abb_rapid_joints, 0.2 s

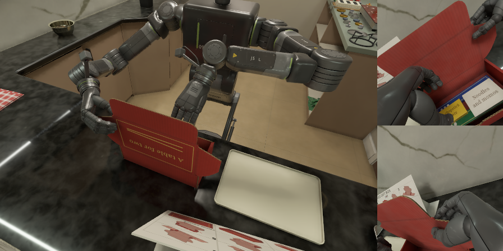R joints 47 38 -29 89 88 -48 44, 594 -132 196, 0 94 -34, 100 -1 -2, 11, tips 15 33 124, 21 60 125, 4 58 126, -12 61 121, -28 60 109. L joints 99 32 -91 115 54 -75 85, 490 32 175, 9 -15 -98, -99 8 -11, 60, tips 15 -9 125, 21 -84 126, 4 -84 125, -13 -85 122, -27 -87 109. Torso joints 291. Base. Camera 919 213 621, -67 -24 -71, -37 93 4
T_ROB_R: MoveAbsJ [47.2,38.0,-29.1,88.6,88.3,-47.7,44.0], vmax, fine, tool0;
T_ROB_R: g_MoveTo 11.4;
T_ROB_R: Set_thumb [15.4,33.0,124.3];
T_ROB_R: Set_index [21.0,60.4,125.3];
T_ROB_R: Set_middle [4.1,58.3,125.5];
T_ROB_R: Set_ring [-12.3,61.3,121.3];
T_ROB_R: Set_little [-27.9,59.9,109.5];
T_ROB_L: MoveAbsJ [98.7,32.4,-90.8,114.7,54.2,-75.0,85.4], vmax, fine, tool0;
T_ROB_L: g_MoveTo 59.7;
T_ROB_L: Set_thumb [14.8,-9.5,124.9];
T_ROB_L: Set_index [20.9,-84.2,125.6];
T_ROB_L: Set_middle [4.2,-84.1,125.2];
T_ROB_L: Set_ring [-12.8,-84.9,122.0];
T_ROB_L: Set_little [-27.4,-87.1,108.9];
Set_torso [291.0];
Set_base [0.0,0.0,0.0];

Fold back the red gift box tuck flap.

T_ROB_R: g_MoveTo 3.3;
T_ROB_R: Set_thumb [15.4,37.0,124.3];
T_ROB_R: Set_index [21.0,55.4,125.3];
T_ROB_R: Set_middle [4.1,53.3,125.5];
T_ROB_R: Set_ring [-12.3,57.3,121.3];
T_ROB_R: Set_little [-27.9,53.9,109.4];
T_ROB_L: MoveAbsJ [101.2,30.7,-87.8,117.0,51.0,-73.3,86.0], vmax, fine, tool0;
T_ROB_L: g_MoveTo 60.0;
T_ROB_L: Set_thumb [14.8,-9.3,124.9];
T_ROB_L: Set_index [20.9,-84.4,125.7];
T_ROB_L: Set_middle [4.2,-84.3,125.3];
T_ROB_L: Set_ring [-12.7,-85.2,122.0];
Set_base [-0.1,-0.1,0.0];
